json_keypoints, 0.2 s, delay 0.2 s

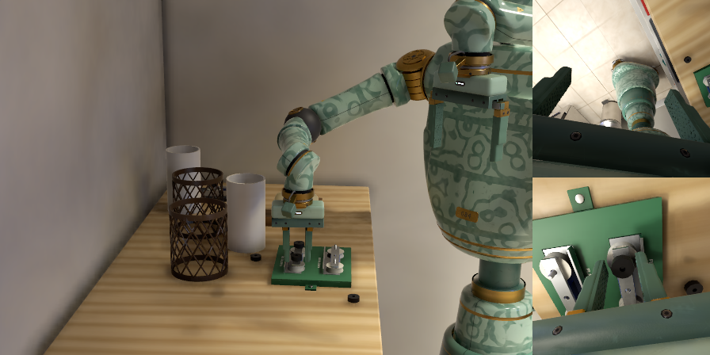R 488 -188 946, 0 0 -100, 75 -66 0, 34. L 517 253 1279, 0 0 -100, 0 -100 0, 110. Base. Camera 1572 1026 1593, -61 -74 -28, -77 63 0
{"right": {"points": [488.1, -187.5, 1065.7, 467.9, -169.9, 945.7, 508.1, -205.4, 945.7]}, "left": {"points": [517.4, 252.8, 1399.4, 517.3, 187.8, 1279.4, 517.2, 317.8, 1279.4]}, "base": [0.0, 0.0, 0.000]}

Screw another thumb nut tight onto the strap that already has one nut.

{"right": {"points": [488.8, -188.5, 1067.3, 462.9, -195.3, 947.3, 514.9, -182.1, 947.3]}, "left": {"points": [517.2, 252.8, 1399.6, 517.2, 187.7, 1279.6, 517.1, 317.7, 1279.6]}}
